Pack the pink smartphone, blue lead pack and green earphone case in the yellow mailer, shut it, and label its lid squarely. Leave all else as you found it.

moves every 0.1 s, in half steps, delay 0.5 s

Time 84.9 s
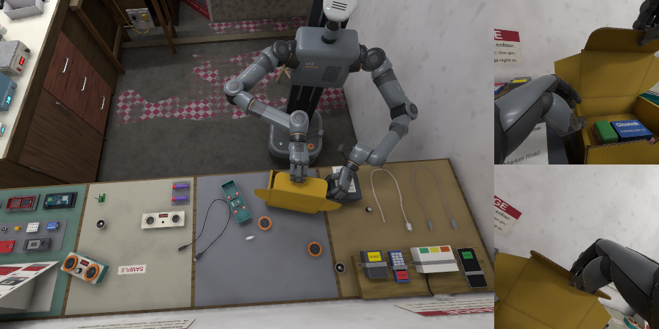C568 R542711320497570429487429431002t517535624i524552623m506553625r487553620e479718428 L576749319430568477500533595030t517475623i526428625m506428625r485428621e677739410

Rt500495500r499509500
Ri500502500 Lt492516501
Rr500502500 Lt492515501
Lt492514501
Lt492514500
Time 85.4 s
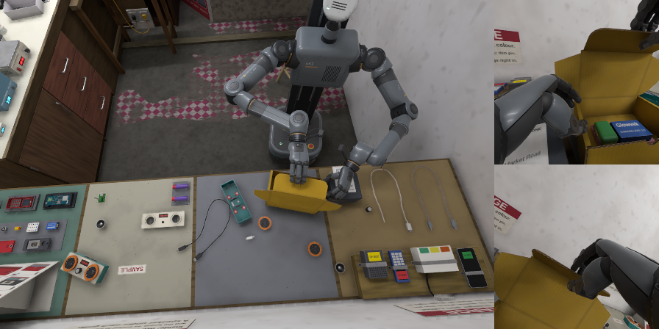C568 R541711320497570429486429430023t517525623i525565624m506566625r486564620e479718428 L577749319430568477500533595038t518481623i526427625m506427624r485427621e677739409

hold
hold
R499500497 Lt492514499
R498500499
R495498507
R490494518 L500516500t492513500
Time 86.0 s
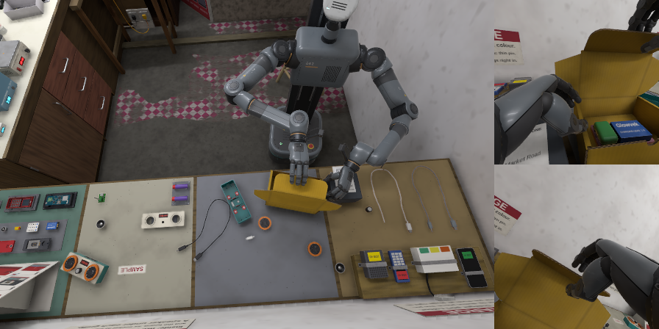C568 R542711320497570429486429431036t516520623i526572625m506573625r485573621e479718428 L577749319430568477500532595036t517480624i526427625m506427624r485427621e677739409

R482488529 L500506500
R475484533504500498500 L500488500501500496500
R459486525511500491500 L505456496501500488500t493511500e496476488
R442488514520498485500e469470542 L512422494502498480500
R429490505525498481500e471464543 L515398489505498472500t504493500
R426490502526498479500 L517394485507498466500t507489500
R424492501528498478500 L516396477507498466500t507489500
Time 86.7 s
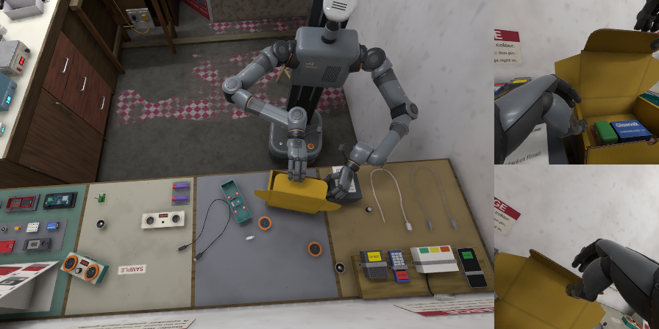C568 R539710324497570429487429431036t516520623i526572625m506573625r485573621e476717431 L577748319431568477500532595037t516481623i526427625m506427624r485427621e677738409

R424494501528498478500 L511408466505500467500
R425494499528498478500 L502444448503504478500
R427496496526498479500 L493476432501506488500
R438510481522496481500 L493498439
R452526467517496485500 L494502459498502499500
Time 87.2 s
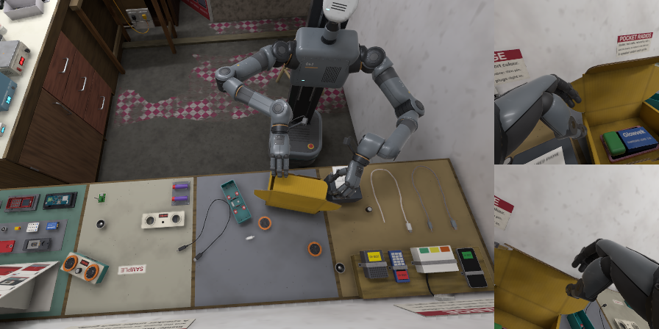C568 R524707328508582443479446419036t516520623i526572625m506573625r485573621e468710441 L580729317446582480505527596042t513486624i526427625m506427624r485427621e673724403

R476538454512496494500 L496504481
R496544449506494499500e521512463
R504536459
R504524473499498502500 L502500501500500500500
hold
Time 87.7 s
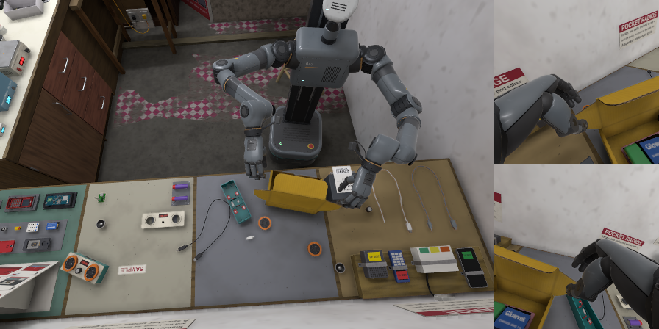C568 R505707327527590465473472408036t516520623i526572625m506573625r485573621e467705445 L581715303461591484513522597036t517480623i526427625m506427624r485427621e658711396

L499498502
R499500502
R500500500
hold
hold
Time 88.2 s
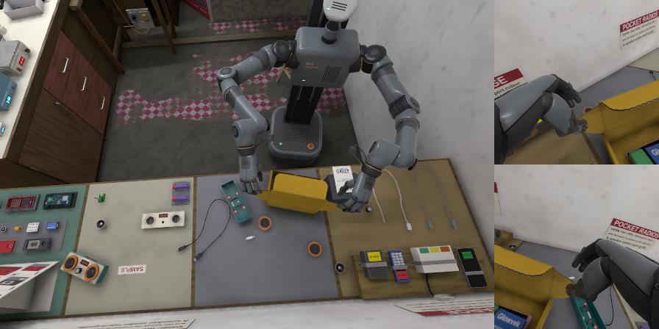C568 R503716316531591471476478405036t516520623i526572625m506573625r485573621e471708436 L581716301461591484513522597036t517480623i526427625m506427624r485427621e657710395

hold
L498498499
hold
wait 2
R503510502494500501500t500505500i500496500m500495500r500495500 L497510505494500501500t500496500i499506500m500505500r500506500
R508520506489500502500 L493520510489502502500
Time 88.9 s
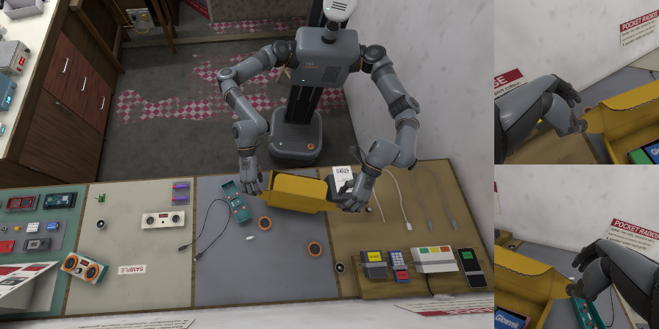C568 R502717316531591471476478405036t516520623i526572625m506573625r485573621e472708436 L581716301461591484513522597036t517480623i526427625m506427624r485427621e656710395

R513530502489500502500t500505500i500495500m500495500r500495500 L488530506491502503500m500505500
R515534496t500504500i500495500m500495500r500495500 L484534501493502503500t500496500i499506500m500505500r501506500
R512536489497498501500t500504500i500495500m500495500r500495500 L483538496t500496500i499506500m500505500r501506500
R509534487t500504500i500495500m500495500r500495500 L486536493498502499500i499506500m500505500r501506500
R508526488500498500500t500504500i500495500m500495500r500495500 L487530494t500496500i500501499m500505500r501506500
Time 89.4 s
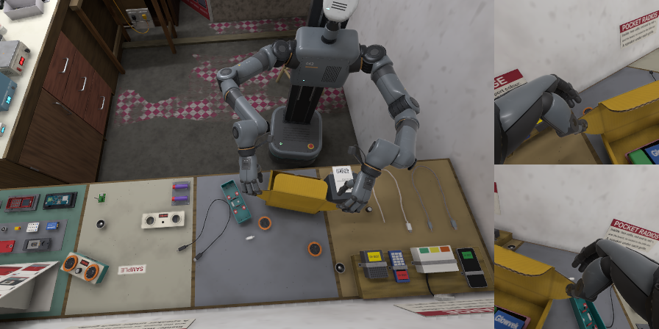C568 R503717316530590469476476406035t516521623i526572625m506573625r485573621e471709437 L580716301461590483513524596035t517479623i526428625m506427624r485428621e657711396

R508522491t500504500i500495500m500495500r500495500 L489520495t500496500m500505500r501506500
R505512496t500504500i500495500m500495500r500495500 L494510498t500496500i500498500m500505500r501506500
Rt500504500i500495500m500494500r500495500 Lt500496500m500505500r501506499
R500500500t500504500i500495500m500494500r500495500 Lt500495500i500499500m500505500r501506499
Rt500504500i500495500m500494500r500495500 L502500501t500495500m500505500r500501500
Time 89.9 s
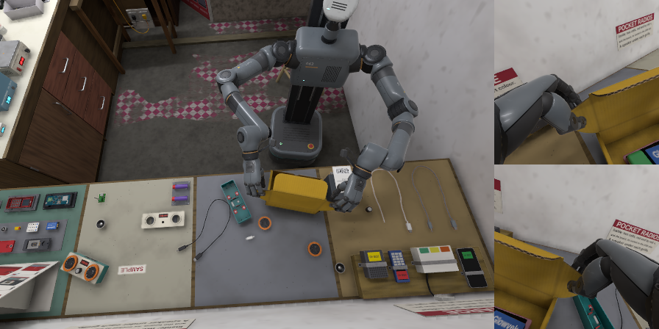C568 R506726314529589465477471407020t517528623i525564625m506564625r486564621e470714438 L577725301460589478515530594020t517473623i525438625m506436625r486438621e658716396

Rt500504500i499495500m500495500r500495500 Lt500495500m500505500r500499500
Rt500505500i500496500r500496500 L500500500t500495500m500504500
R501500503498506499500t501504499i500497499m500498499r500495500 L499500502501494503500t500495500i500499500m500501500
R502502504498512496500t502515494i499492496m500496497r500495500 L499500504499488504500t500500499m500501499e506504502
R503502507497522493500t503524489i499487493m500493495r500496498 L500502507500478507500t501490497i500505499m500504498r500502499
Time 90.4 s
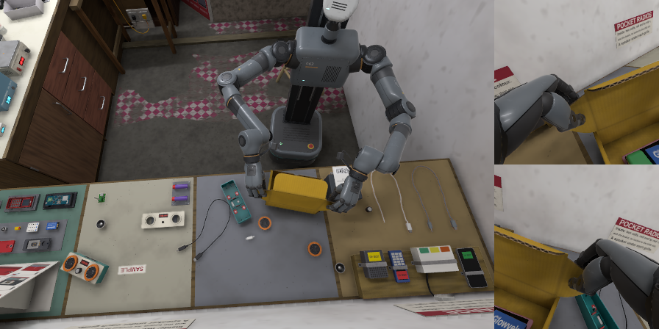C568 R507729313530589465478471407006t517534624i524557625m506556625r487557621e471715437 L575728300460589478515530594011t517468624i525437625m506443625r487446621e657717396

R504500508498530492500t504527487i499485493m500492496r500494497e499504502 L500502507502470508500t503481492i499511497m500508496r500503499
R504500508497534491500t504527488 L500500510500466510500t504474488i499515495m500511495r500504498
R506500509494534491500r500495498 L500500510500466510500t503476489
R506500509495534489500 L500500510500466510500m500512494r500504498
R504500508497532491500 L499498509500468510500
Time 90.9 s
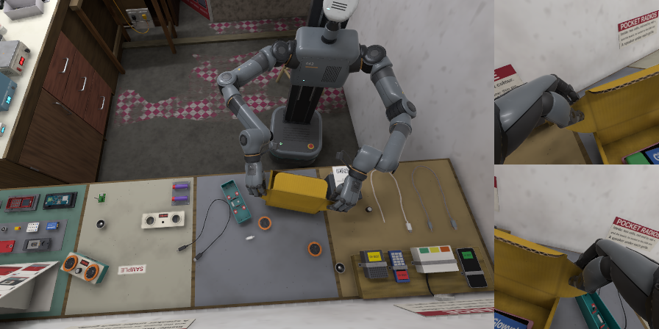C568 R507729313529588463473470408000t517536624i524553625m506552625r487551622e471716437 L575728300459588476510530595005t517463624i525436624m506446625r487445621e658717396

R504500505497526493500 L500498507499474509500i500507497m500512494
R502500504496518495500 L501498506498482506500r500503499
L501498503501490503500
R499500502499504497500
hold
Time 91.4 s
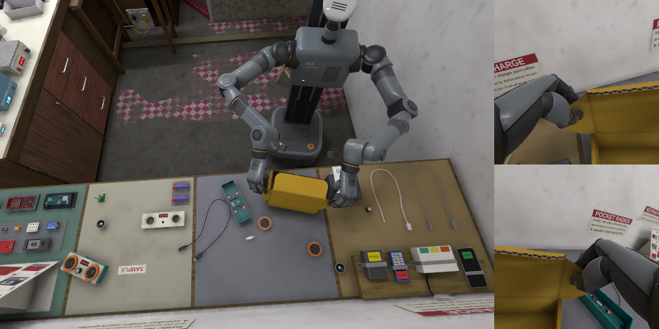C568 R508729315523585452445471422000t516538623i524552624m506552624r487551621e471719437 L575729302460585465479529593000t517459622i524444622m506446625r487446620e658716396

hold
Rt503520492i499490495m500495497r500496498 Lt503482492i500505498m500509495r500502499
Rt501507498i500496499m500498499r500499499 Lt501494498i500502500m500503499r500501500
Rt500499500i500501500m500501500r500501500 L503500499t500501500i500499500m500499500r500499500
Rt500499500i500501500m500501500r500501500 Lt500501500i500499500m500499500r500499500
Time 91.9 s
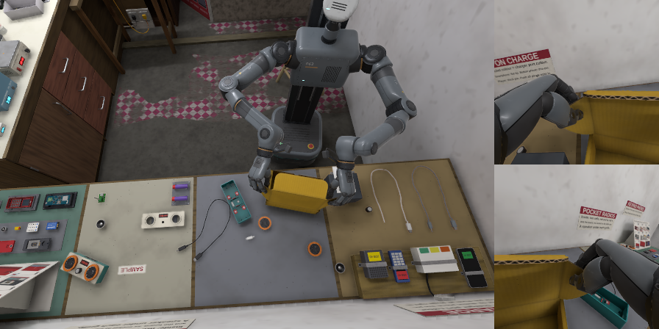C568 R508729316519583448434472431000t516538623i524552624m506551624r487551621e473721435 L575729303462583459465528589000t517460623i524444622m506446625r487446620e656715395

R499500502t500499500i500502500m500502500r500501500 Lt500501500i500497500m500498500r500498500
Rt500499500i500503500m500502500r500501500 Lt500501499i500497500m500498499r500498499
Rt501496500i501508500m500507500r499507500 Lt500506500i501493501m500493500r499493500
Rt501489499i501513500m500511499r499512499 Lt501514500i501486502m500486500r499486500
Rt501483499i501515500m500513499r498520498 Lt501520500i502480502m500486499r498481499
Rt500482500i502518501m500515500r498521498 Lt500520500i502478501m500485499r498481499
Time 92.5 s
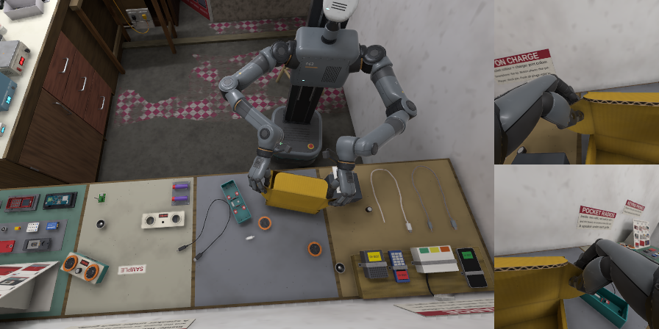C568 R508729316519583448433472431001t516535623i524553624m506553625r487554622e473721435 L575729303462583459465528589002t516462623i524444622m506445625r487444621e656715395

Rt500483500i502518500m500517501r498517499 Lt500516501i502482501m500486500r499487500
Rt500490501m500516501r499510500 Li501491500m500488500
Rt500496500 Lt500504500i500498500
Rt500499500i500503500 Li500502500
Li500503500
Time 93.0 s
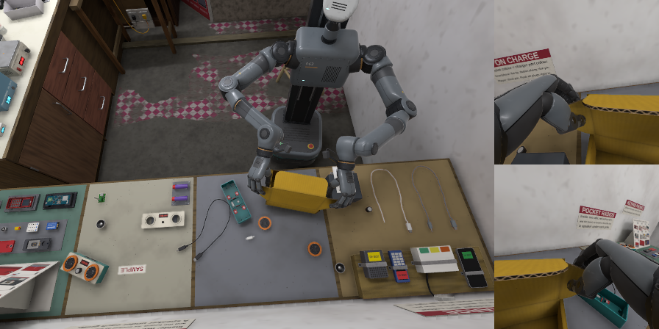C568 R508729316519583448433472431022t517525623i525565624m506564624r486566621e472721435 L575729303462583459465528589027t517475623i526429624m506432625r485430621e657715395

hold
hold
Li500501500
R498500499 L503498499
R494498501499496502500 L506498499498502499500
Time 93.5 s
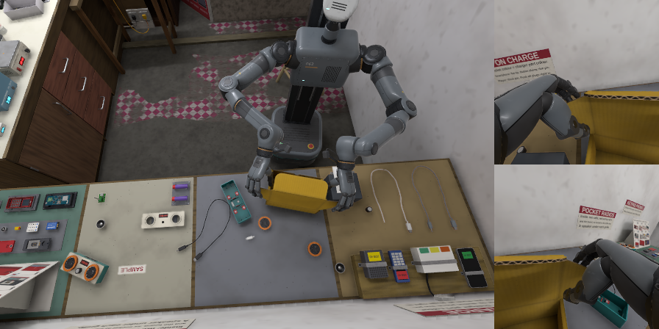C568 R508729316519583448433472431057t517510623i527583624m506583625r484584621e472721435 L575729303462583459465528589058t517490623i527414625m506417624r484417621e656715395

R491496503499494502500 L509496497497506501500
R483494503498492503500 L515496496496508499500
R479494502497490505500 L521494495497510498500
R478494504496490502500 L523494494497512498500e524508507
R478494504496490502500e485490521 L522494493496512499500e522512508
R476494503498490503500 L522494493494510498500
R476492503497490505500 L522494493497510498500
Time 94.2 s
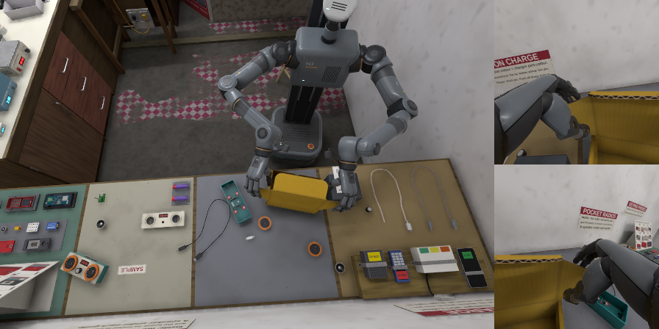C568 R506729316520583448436471429057t517510623i527583624m506584625r484584621e472721436 L577728302461582459467530590057t517490623i527416625m506417624r484417621e658715396

R478496504497490505500 L522496493497512498500
R476494503496490502500 L523494491496512499500
R476496503496488502500 L523494491496510499500
R477494501497488505500 L523494491494510498500
R478492492494490505500 L516494487492512497500
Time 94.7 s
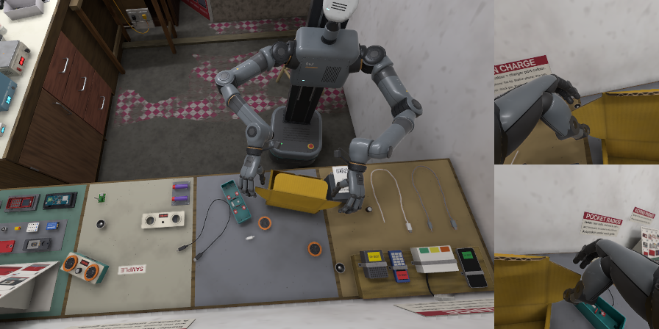C568 R500727317522582447444467424057t517510623i527583624m506584625r484584621e468718441 L583727301459582459477534591057t517490623i527416625m506417624r484417621e664717398

R481492482492490509500 L511494476491512496500
R487496467489488512500 L499496463486512495500
R492498455487490513500 L486498457482510495500
R501500460488492511500 L481498465483508496500
R510500475490494508500 L481498482488506496500
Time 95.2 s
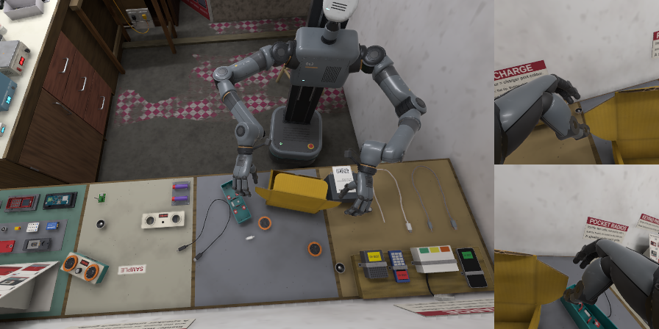C568 R494726317525581447454462420057t517510623i527583624m506584625r484584621e465717446 L589725299456581460488539591057t517490623i527416625m506417624r484417621e669717400

R516498501 L484500509
R520500524 L491502530
R522502535 L494504540
R526504537 L493504542
R531504536e487496525 L488504545t502501501
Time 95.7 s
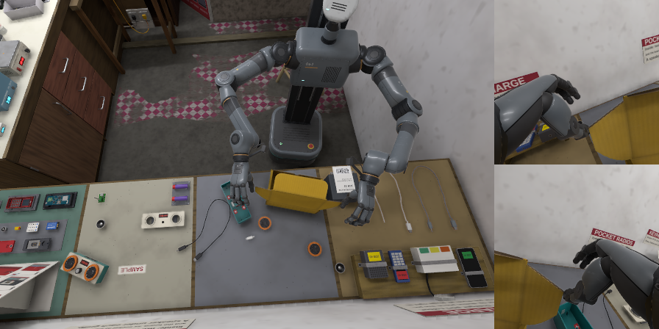C568 R492725307522578441466450421057t517510623i527584625m506584625r484584621e468719442 L587724289456577454498551586057t517490623i527416625m506417624r484417621e665718398

R539504534t503500501 L480504550500500500500
R548500528500498500500 L470500547500502500500t503501501
R552500519503494499500 L463498540503506499500t503501500
R554498506506488499500t503500500 L454498529503512499500
R553498497507482497500 L451498518506516499500e475506490
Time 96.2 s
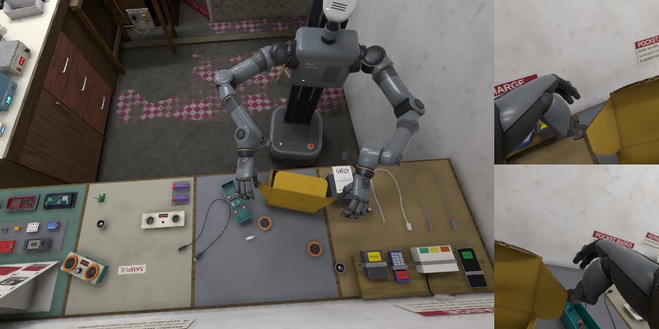C568 R497726314522577440466448422057t515510623i527583625m506584625r484584621e466721445 L584725297456577453499552585056t515489623i527416625m506417624r484417621e668719400

R543498491505482496500 L459500510509516501500e475504490
R528500490506488495500 L471500504509514501500
R516500494505492496500 L484500501t502501500
L494500501502502501500
hold
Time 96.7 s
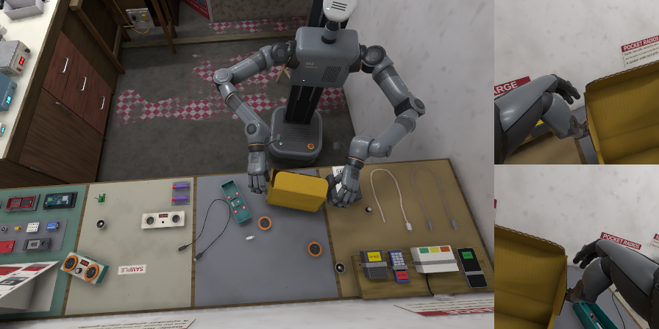C568 R510726319526578443472450418057t516510624i527583625m506584625r484584621e465721447 L574725307454577457506551586057t517490624i527416625m506417624r484417621e669720400

hold
R502504508t501503500i500497500m500497500r500497500 L503506509500502500500t501498500i500502500m500503500r500503500
R505510518500498500500t500505500i499495500m500495500r500495500 L505512518t500495500i500505500m500505500r500505500
R506516526501494498500m500495500 L508516527502504501500t500495500
R506518531501494498500t500504500i500496500m500496500r500496500 L508518530t500496500i500505500m500504500r500504500
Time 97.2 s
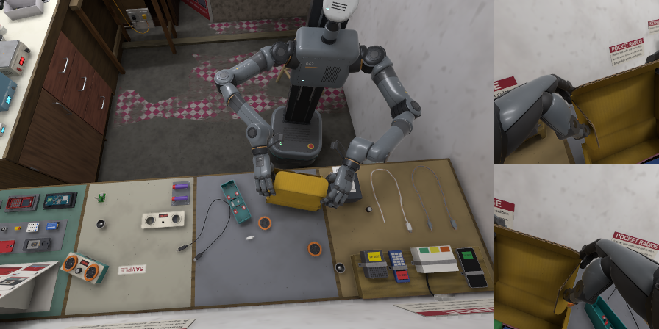C568 R516726318533579448478453414057t517510624i527583625m506584625r484584621e467719443 L569725308450579465512547587057t517490624i527416625m506417624r484417621e665720398

R507520529503494499500t500503500m500499500 L508522530503504499500t501497500i500502500m500501500
R507524529503494499500t501510499i500494500m500497500 L510524528503504499500t501490499i500506499m500503500
R507532529t502517497i499490499m500495499 L510532528503504499500t502484497i499509498m500505499r500505500
R504538529503498499500t501499500i500499500m500499500 L510538528503502499500t501487498i499508499m500504499
R503548527506498499500t501494501i500501500 L509548526506502499500t501492499m500504500r501506500
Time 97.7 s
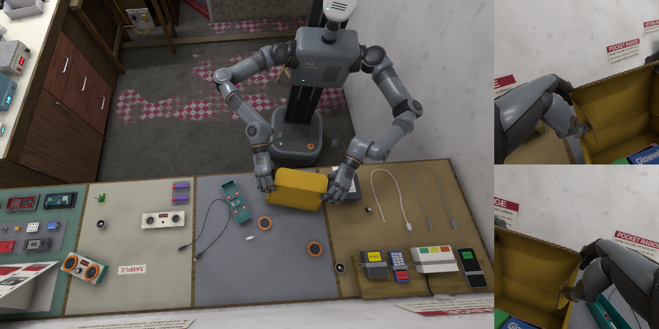C568 R517729322535579450480454414048t516514624i526579625m506579625r485579621e466719446 L570728312449579466514547587048t516486624i526421625m506421624r485421621e668721400

R501554523507498500500t501490501i500503500e494506520 L508554520508502496500t501499500r500505500
R499550512514496505500t501492501i500502500e498490503 L506552509511504488500t500502501r500505500
R496542499522494510500e503474485 L506546499515506481500t500503501i500502500
R495530494526490515500e506462477 L506536492519510476500t501503501
R492518494526486515500 L505524489518512474500i500500501
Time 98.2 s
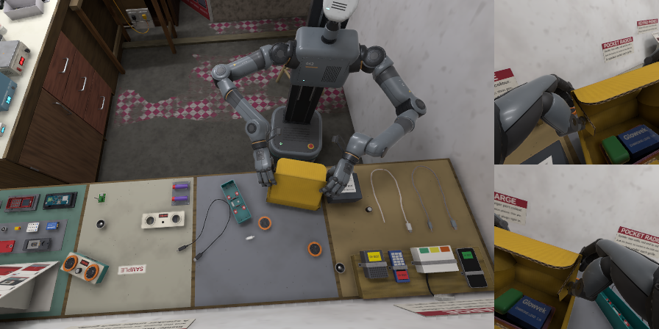C568 R518737330537580453483456412035t516523623i526575624m506575624r485578621e463721453 L572736320448580469517545588031t517473622i526426624m506426623r485426621e674724404

R491512496521488512500i500499500 L504516491515512479500t501501500m500499500
R492510497514492507500t500500499 L505512493510508485500t501501500
R497506498508496506500t499501500 L502508497506504492500
Lt500506500i500497499m500496500r499491500
Rt498501500 Lt500505500i500496499
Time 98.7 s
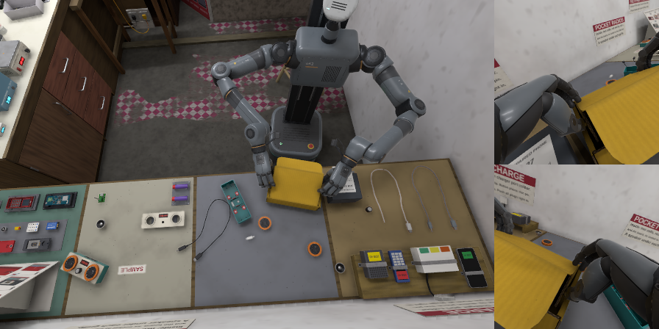C568 R517748333532589469492470405047t518514624i526578624m506577625r485578621e463717452 L574747322458589482528531591034t516478623i526427624m506428624r486432621e674725403

L501504496
Rt498497500i500503501m500504500r500503500 L499500494t500502500i500497500m500498500r500496500
R498496492497500498500t498496500i500504501 L498490492499500502500t500506500i501493500m500494500r499494500
R496486485493502495500i500505500 L499482484497500505500i500495500
R489478480490506493500t500498500 L499476477496496509500
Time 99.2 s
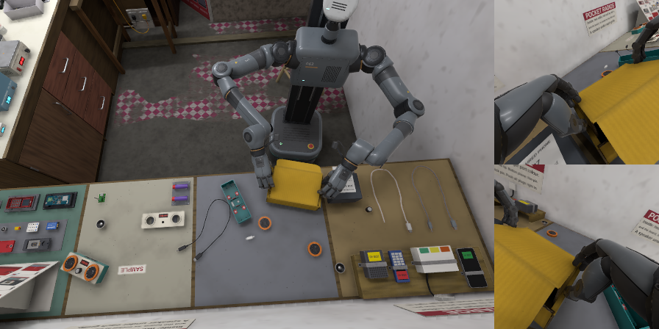C568 R516749333528594479499478402045t518515624i526577625m506577625r485578621e464713449 L575748322465593490535523591039t517481623i526425625m506425624r485428621e671722401

R480474479488510492500t501500500 L503474475493490514500
R470480487487516487500 L510480478494482520500i500501500
R465484498487522484500i500499500 L516492484496476524500
R473472508490524486500 L516500487497474525500
R487452515495520494500i500498500 L511502491500476524500
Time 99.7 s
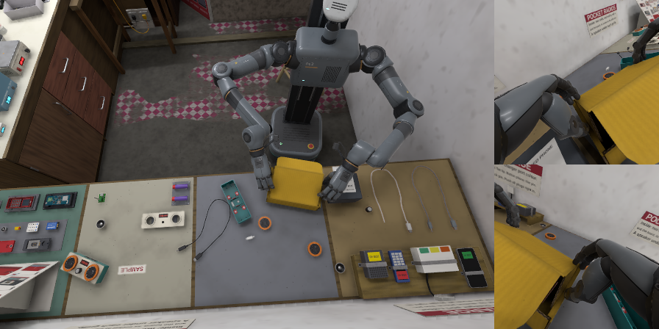C568 R515747330530592476498476403052t516512624i527581625m506580625r484580621e464713448 L575746319463592489534525591053t517488623i527418624m506419624r484419621e670722401

R504432522500512500500i500499500 L508506491503478527500
R517416529505508506500e499452509 L505510489507478529500
R525410531508506510500 L502512489508480527500
R530410530509506511500 L501510491506482526500
R547432523511504512500 L499506494505486521500
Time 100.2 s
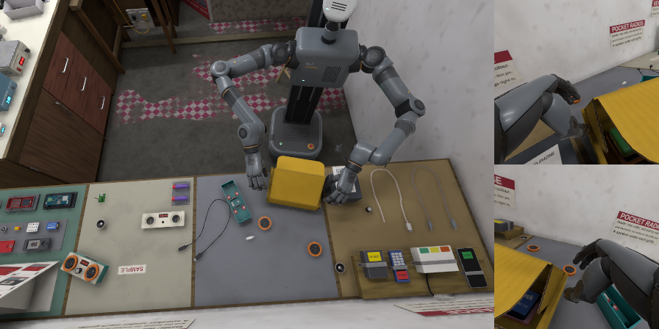C568 R508740328535586461478468408052t517512624i527582625m506581625r484580621e462715453 L578743314450583476510533594054t517489623i527418624m506418624r484418621e673724403

R567456512514500515500 L498506496504490515500
R585488500516496516500 L499504497
R595508493516494516500
R592518490514496515500 L500500500500498500500
R579516491513496513500
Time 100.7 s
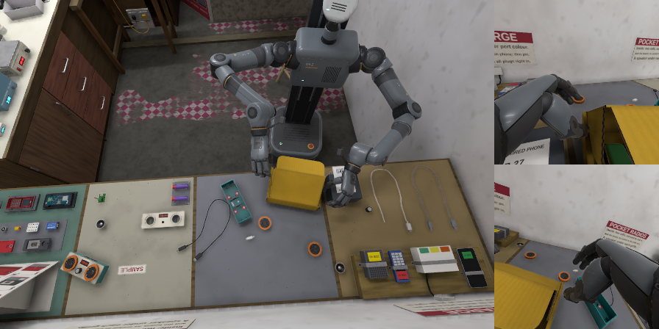C568 R514717336526590464473471408052t517512624i527581625m506581625r484580621e463705454 L578745311435570469485528595054t517489623i527418624m506418624r484418621e674731405

R557512495509496508500e534488458
R534506497504498505500e521490476 L500500500
R516502499502498501500
hold
R500498500500500500500
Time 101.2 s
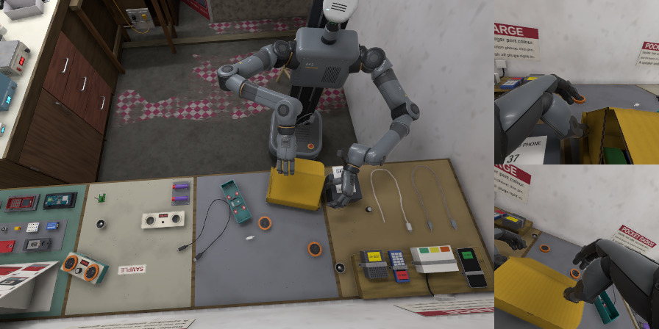C568 R536717336513596477479480404052t517512624i527581625m506581625r484580621e472704436 L578745311433567467480526595054t517489623i527418624m506418624r484418621e674733405

hold
hold
R501510506497500501500 L498508506
R502522511494500501500 L498516511
R503532517494500501500 L497522508
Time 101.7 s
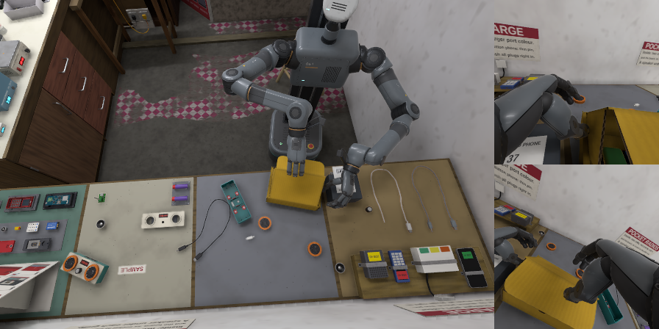C568 R543718336510598481481483403052t517512624i527581625m506581625r484580621e478702429 L578746311433567468480526595054t517489623i527418624m506418624r484418621e673733405

R504536519492500502500 L498520503
R503534517486500503500 L499514502
R503528514483500503500
R500524510478500504500 Li500500501
R501522506472500505500 Lt497502501
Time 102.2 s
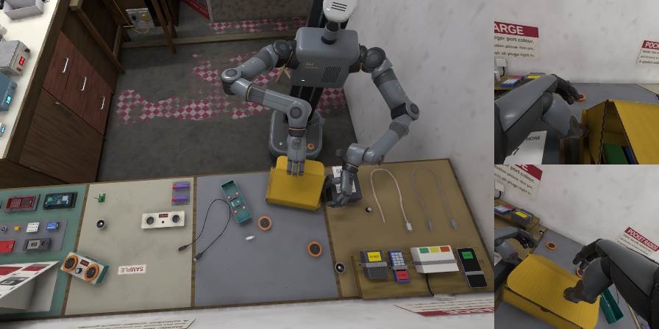C568 R543721337510597478481480404052t517512624i527581625m506581625r484580621e477703430 L578748312433567467480526594054t517489623i527418624m506418624r484418621e674734406

R500526500481500504500
R498534492489500502500 Lt496503501
R496536478t500501500 Lt496504500
R494532469
R492528465e508506488 Lt496505499
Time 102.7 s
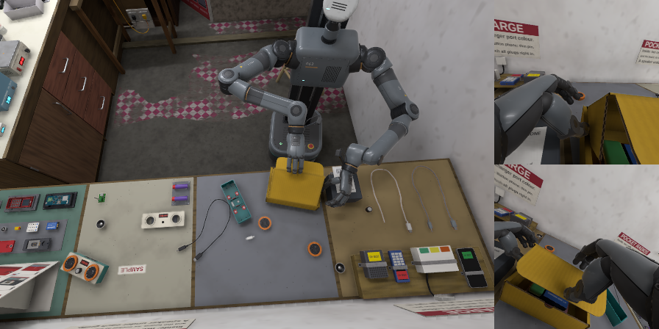C568 R544729341507592462482464409052t517512624i527581625m506581625r484580621e472709435 L578749312433567468480525595052t519487623i527418625m506418624r484418621e674734406

R492526465
R492528470t500503500 Lt496505500
R495532479 Lt495506500
R497534491
R498536499t500503500
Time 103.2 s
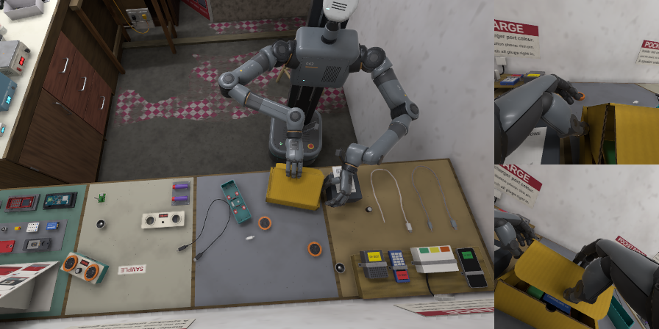C568 R543736337505589455483456412053t517511624i527581625m506581625r484581621e472715435 L578749313433567468480525595052t518486624i527418625m506418624r484418621e674734406

R499530502506500499500 Lt495507500
R500520500514500497500t499504500
R500516500519500496500r500501501 Lt495507499
R498514499523500494500t500505500i500498500 Lt495508499
R498514496521500495500t501509500i500496500m500497500r500499500
